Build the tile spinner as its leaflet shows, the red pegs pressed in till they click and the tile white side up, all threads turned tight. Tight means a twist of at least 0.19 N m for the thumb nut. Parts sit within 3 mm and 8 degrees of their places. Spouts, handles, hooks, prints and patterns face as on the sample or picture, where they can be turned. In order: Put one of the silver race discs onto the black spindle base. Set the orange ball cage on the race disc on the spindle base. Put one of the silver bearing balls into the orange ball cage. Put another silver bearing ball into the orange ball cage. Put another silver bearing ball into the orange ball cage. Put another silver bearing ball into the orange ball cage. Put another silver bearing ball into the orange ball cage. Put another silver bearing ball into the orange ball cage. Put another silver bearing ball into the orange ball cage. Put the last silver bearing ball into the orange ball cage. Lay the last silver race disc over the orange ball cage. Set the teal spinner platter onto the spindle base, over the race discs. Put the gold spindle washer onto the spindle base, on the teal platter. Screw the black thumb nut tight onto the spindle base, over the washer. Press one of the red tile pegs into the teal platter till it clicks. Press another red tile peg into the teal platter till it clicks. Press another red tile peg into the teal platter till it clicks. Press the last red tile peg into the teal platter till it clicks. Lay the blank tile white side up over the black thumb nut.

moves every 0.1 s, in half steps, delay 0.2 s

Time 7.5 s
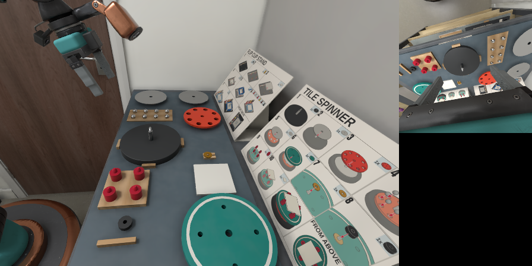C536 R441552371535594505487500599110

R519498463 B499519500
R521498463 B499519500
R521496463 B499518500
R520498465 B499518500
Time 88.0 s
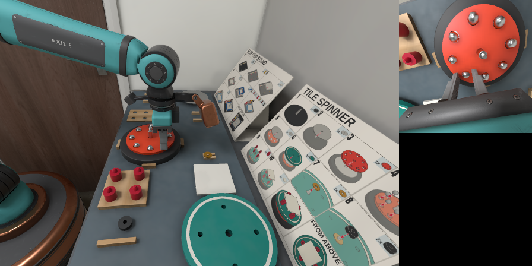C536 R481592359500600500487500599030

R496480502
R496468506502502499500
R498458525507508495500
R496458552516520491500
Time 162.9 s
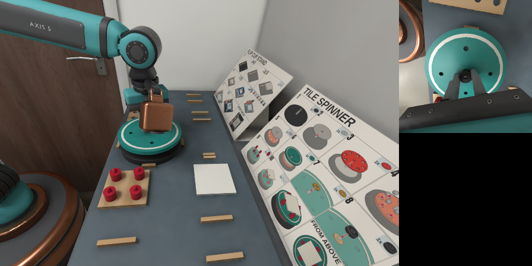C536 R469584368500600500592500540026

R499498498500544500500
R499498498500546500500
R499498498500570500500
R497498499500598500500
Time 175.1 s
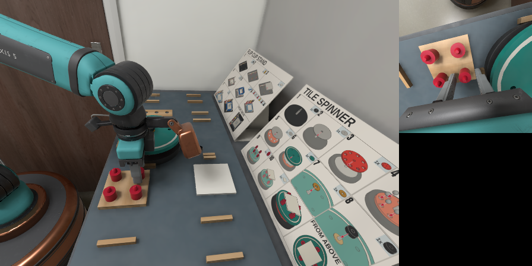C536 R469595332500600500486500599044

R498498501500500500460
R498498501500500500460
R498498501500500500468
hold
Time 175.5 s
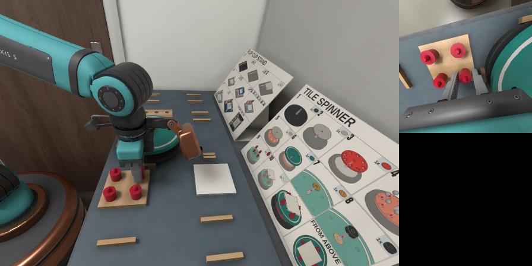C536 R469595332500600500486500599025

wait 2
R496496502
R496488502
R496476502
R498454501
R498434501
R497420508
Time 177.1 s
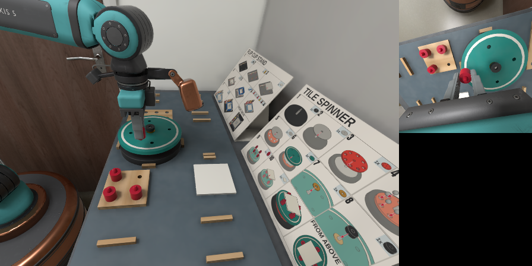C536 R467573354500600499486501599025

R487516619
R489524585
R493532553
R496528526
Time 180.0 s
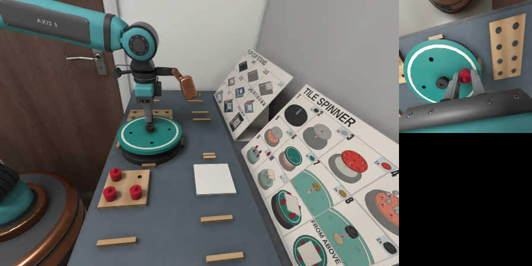C536 R465584382500600500487500599025

R501496502
R505496502
R510498502
R510498502
hold
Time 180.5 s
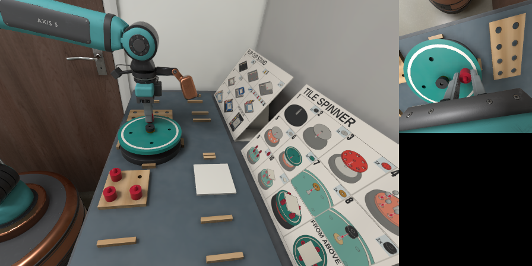C536 R466584382500600500487500599025

hold
hold
R498498501500500500519
hold
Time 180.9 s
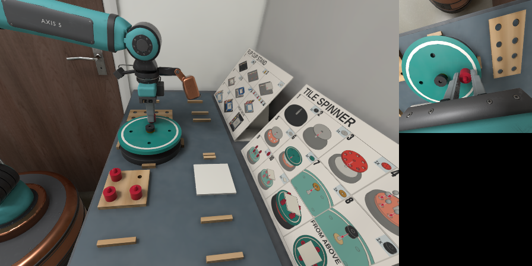C536 R467584382500600500487500599025

hold
hold
R498496501
R498492501
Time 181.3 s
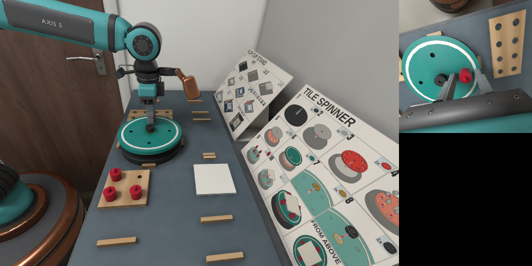C536 R467584382500600500487500599044

R498484501
R498470501
R497456497
R493446479
R487444455
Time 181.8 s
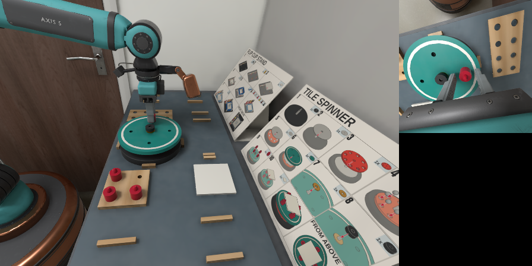C536 R467581382500600500487500599044

R477460418
R470480386
R464506358
R463522346
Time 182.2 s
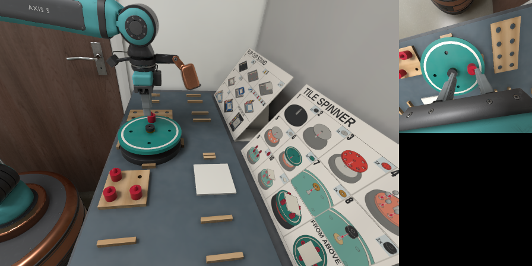C536 R465573373500600500487500599044

R462536348
R464544357
R470552380
R476552406
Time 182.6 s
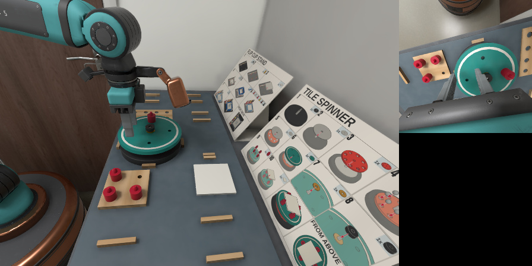C536 R459577346500600501487499599044

R485552441
R490552467
R494550487
R496544495
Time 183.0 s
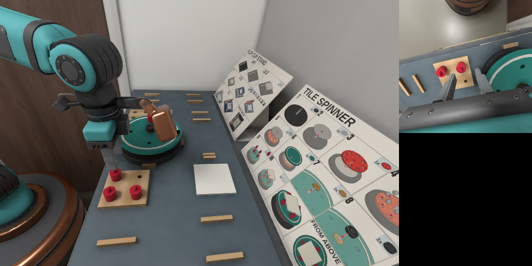C536 R455587331500600501487499599044

R498532501
R496520502
hold
hold
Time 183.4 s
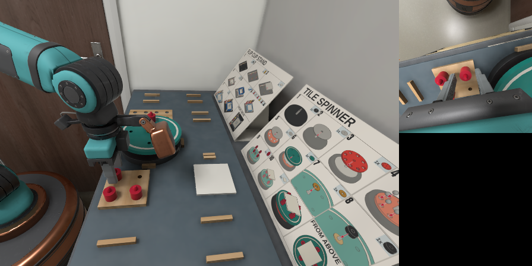C536 R455594330500600500487500599044

hold
hold
R498498501500500500460
R498498501500500500460
R498498501500500500460
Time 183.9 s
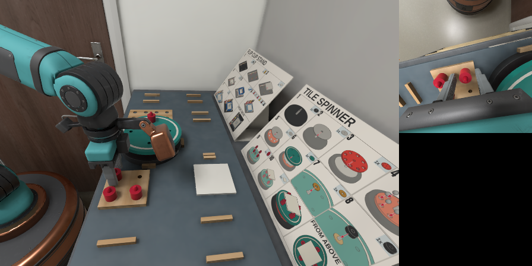C536 R455595330500600500487500599044

hold
R498496501
hold
R498490501
R498478501
R498458501
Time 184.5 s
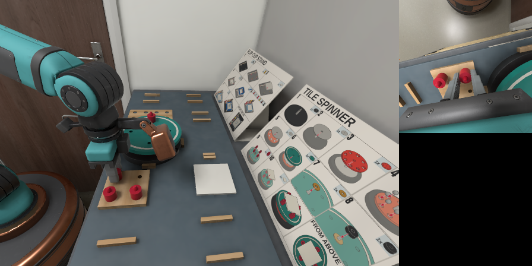C536 R455595330500600500487500599025

R498436501
R505424511
R516420526
R535432555
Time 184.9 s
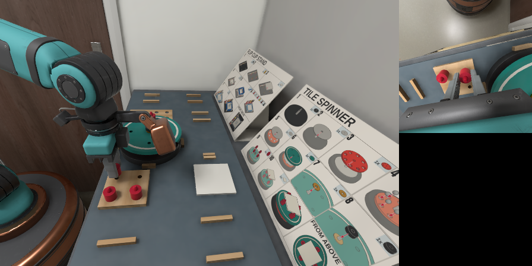C536 R455588330500600500487500599025

R556452584
R574472610
R585486624
R585496624
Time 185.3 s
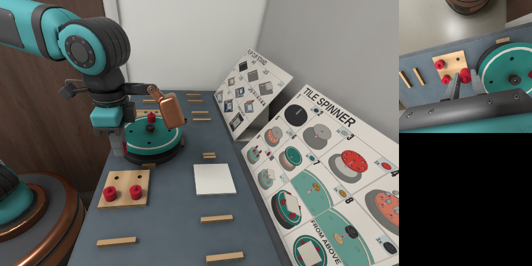C536 R462577340500600500487500599025

R582504619
R567512599
R550518574
R529520546
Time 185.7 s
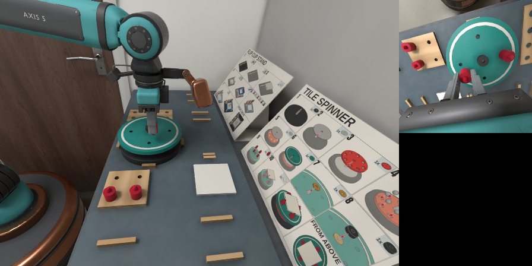C536 R478577361499600499487501599025

R515514524
R504508509
hold
hold
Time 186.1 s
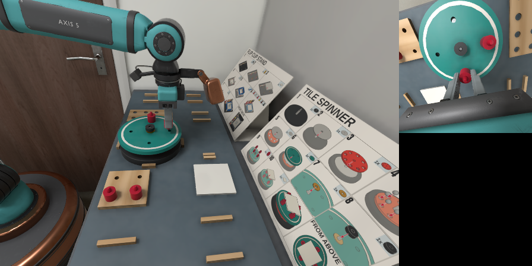C536 R483580369500600500487500599025

R498498501
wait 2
R498498501
R498502501
R498506501
R498512501
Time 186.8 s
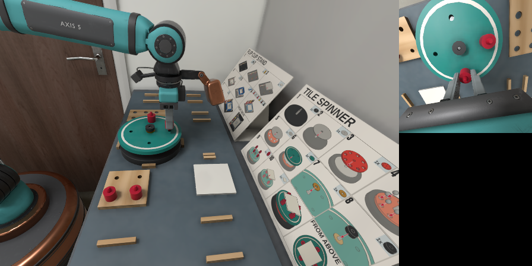C536 R484581370500600500487500599025

R496516502
R496520502
R496530502
R498538501
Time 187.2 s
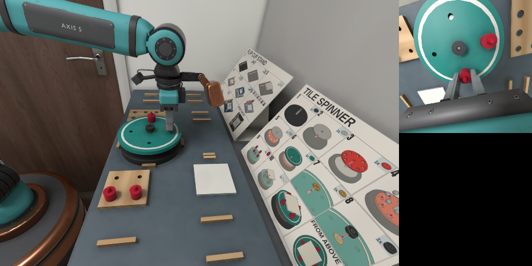C536 R484582370500600500487500599025

R498540501
R498540501
R498526501
R496512500
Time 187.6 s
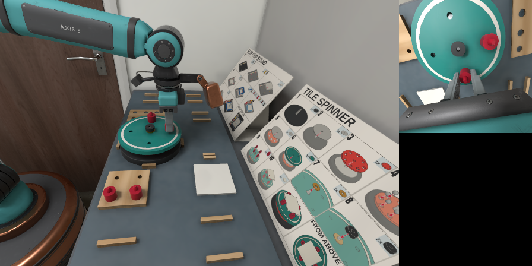C536 R484584370501600500487500599025

R497502499
R496494500
R496492500
hold
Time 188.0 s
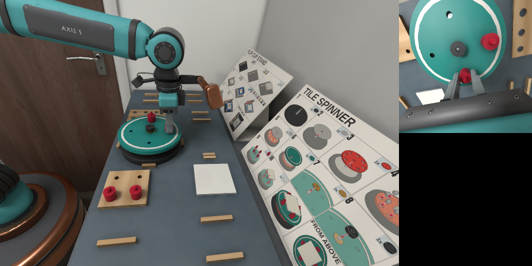C536 R484584370500600500487500599025

hold
R496494502500500500519
hold
hold
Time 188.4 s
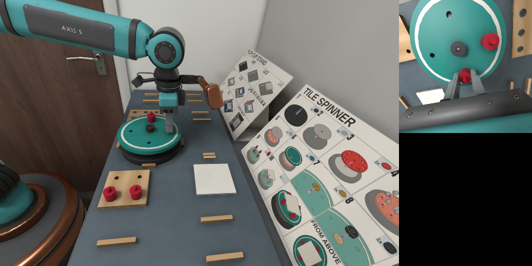C536 R484584370500600500487500599025

hold
hold
R497492499
R497486499
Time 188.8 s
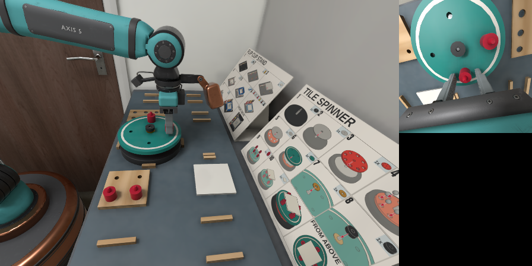C536 R484584370500600500487500599044

R497470499
R497458499
R493446484
R488446462
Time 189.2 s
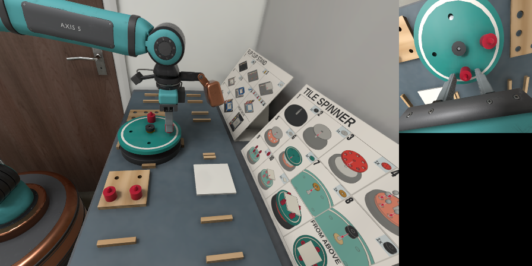C536 R484580370500600500487500599044

R481460426
R473480394
R466506367
R462524353
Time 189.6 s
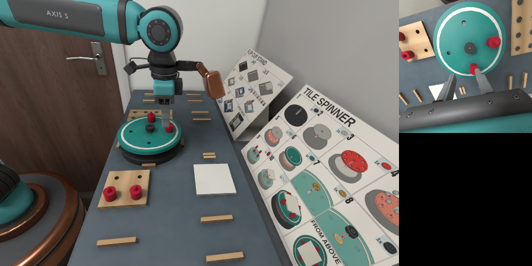C536 R481573359500600500487500599044

R461538351
R464548357
R468552377
R474552400
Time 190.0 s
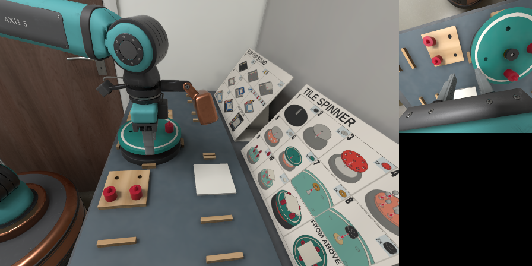C536 R475579333500600501487499599044

R482552434
R487550460
R492546482
R495540493
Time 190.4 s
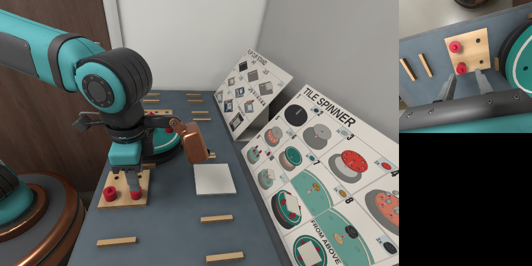C536 R471589318500600501487499599044

R497528499
R498518501
hold
hold
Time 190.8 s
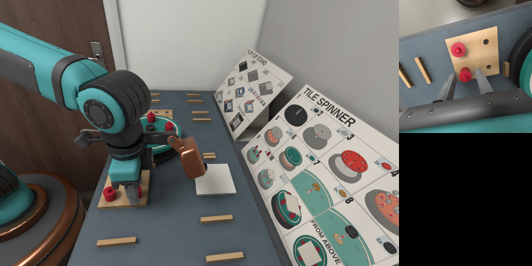C536 R471595317500600500487500599044

hold
R498496501500500500460
R498496501500500500460
R498498501500500500471
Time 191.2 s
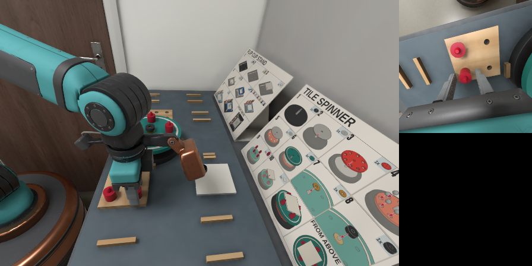C536 R471595317500600500487500599029

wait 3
R496494502
R496484502
R498468501
R498444501
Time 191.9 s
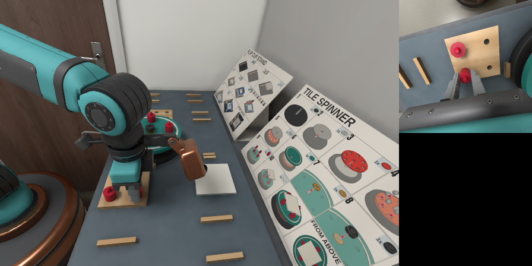C536 R471595317500600500487500599025

R498426505
R497418523
R497424549
R498444590
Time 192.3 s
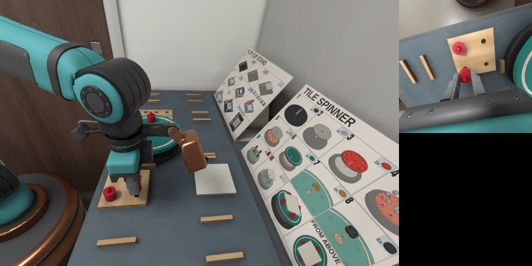C536 R471586318500600500487500599025

R498462621
R497486639
R497502632
R497514608
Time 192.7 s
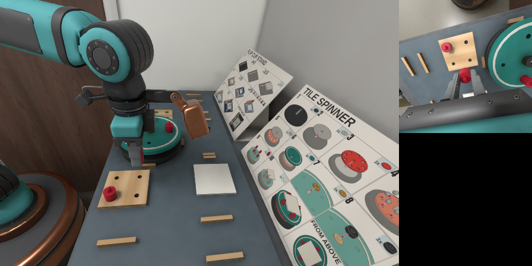C536 R471576334500600500487500599025

R499520577
R497518543
R498514520
hold
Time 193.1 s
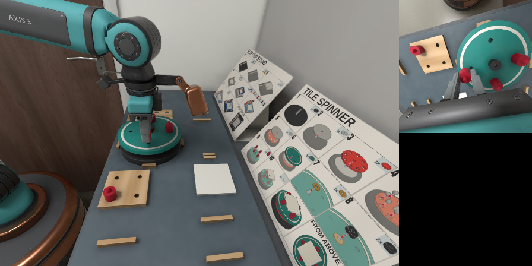C536 R471579352500600500487500599025

hold
hold
R498500501
R498502501
R498506501
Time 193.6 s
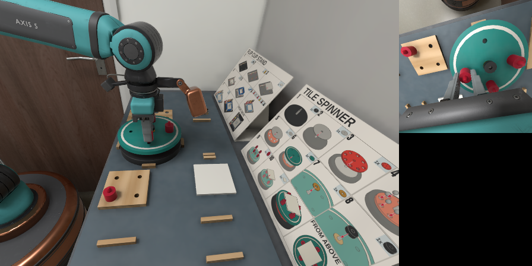C536 R471581353500600500487500599025

R498510501
R496516500
R496522500
R496530500
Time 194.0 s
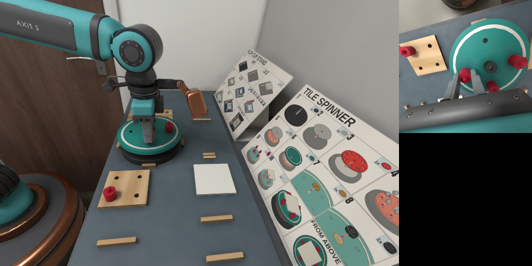C536 R471582353500600500487500599025

R496538502
R496542502
R498542501
R498524501
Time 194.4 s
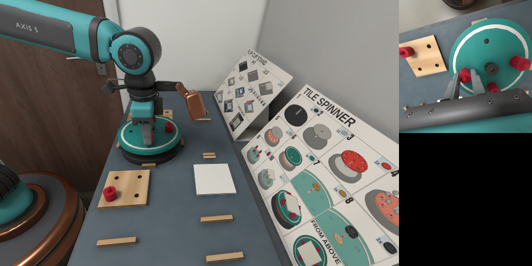C536 R471584353501600500487500599025

R500514500
R498504501
R498496501
R498494501
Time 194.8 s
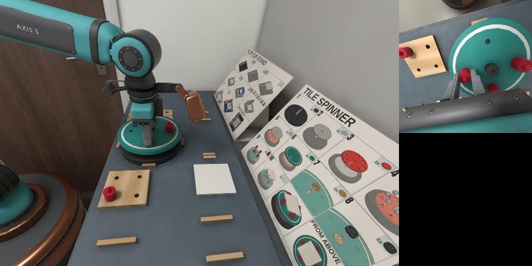C536 R471584353501600500487500599025

R498494501500500500500
hold
R496494500
hold
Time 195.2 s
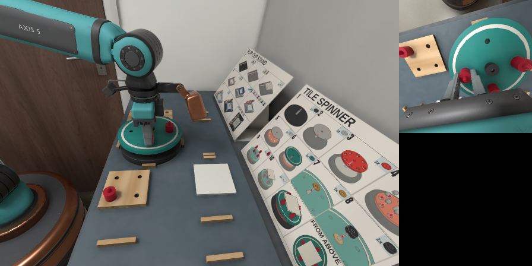C536 R471584353500600500486500599025

R496494500500500500519
hold
hold
R498498501
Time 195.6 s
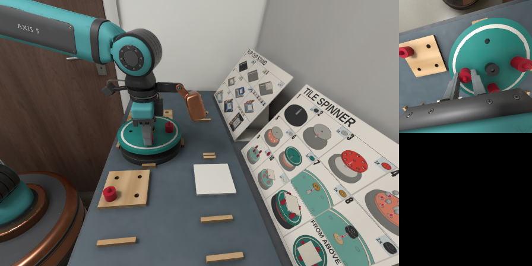C536 R471584353500600500487500599044

hold
R498494501
R498486501
R498470501
R495456498
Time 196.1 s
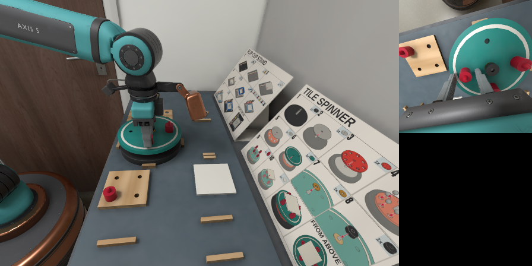C536 R471583353500600500487500599044

R490446482
R482448460
R470470426
R459496396
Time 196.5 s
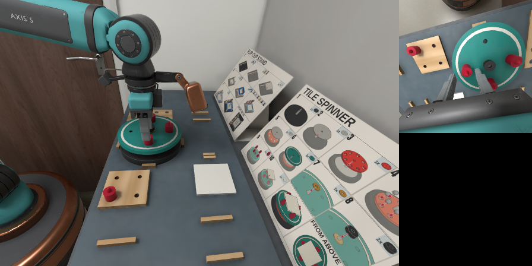C536 R470575350500600500487500599044

R450526376
R448544370
R453556383
R460560404
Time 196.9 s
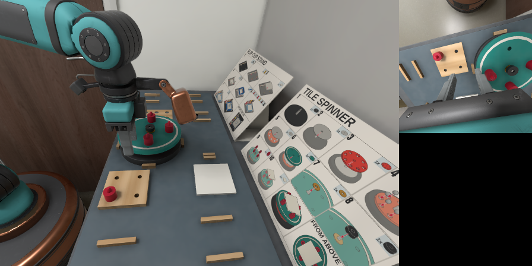C536 R463578330500600500487500599044

R471558434
R482554460
R489548481
R495542493
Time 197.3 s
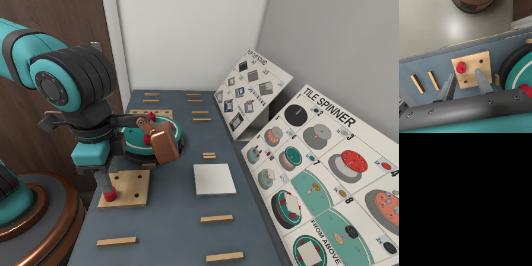C536 R457588317500600500487500599044

R497530499
R498518501
hold
hold
